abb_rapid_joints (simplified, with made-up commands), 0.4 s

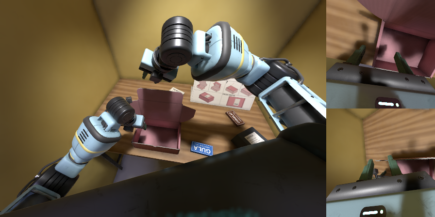R joints 102 30 -68 117 59 -90 102, 511 -61 357, 60 24 -77, -23 -87 -45, 40. L joints 58 13 -50 108 33 -108 37, 454 44 122, 25 -9 -96, -38 -93 -1, 80. Torso joints 470. Base. Camera 142 -19 606, 63 -16 -76, -24 -97 0
T_ROB_R: MoveAbsJ [102.0,30.3,-67.5,116.6,58.8,-89.8,102.0], v10, fine, tool0;
T_ROB_R: g_MoveTo 40.0;
T_ROB_L: MoveAbsJ [57.8,13.0,-50.4,108.0,32.5,-108.0,37.4], v10, fine, tool0;
T_ROB_L: g_MoveTo 80.1;
Set_torso [470.3];
Set_base [0.0,0.0,0.0];

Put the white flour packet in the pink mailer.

T_ROB_R: MoveAbsJ [102.3,30.1,-67.5,117.3,58.8,-90.3,102.7], v300, fine, tool0;
T_ROB_L: MoveAbsJ [57.6,13.3,-50.4,108.9,32.5,-108.3,37.7], v300, fine, tool0;
Set_base [62.1,0.9,8.5];
